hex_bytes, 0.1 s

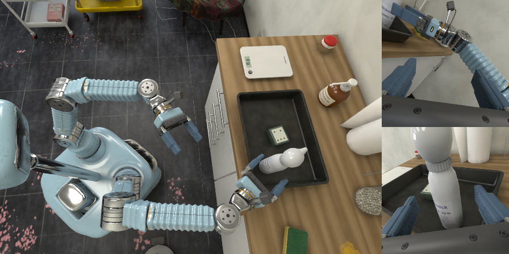R 300 649 77, 75 20 63, 65 0 -76, 94. L 26 633 159, 59 3 -80, -69 -49 -53, 94. Camera 1672, 5 95 32, 100 -6 0

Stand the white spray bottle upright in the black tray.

8387FA6EE800800800000800800800800800800000
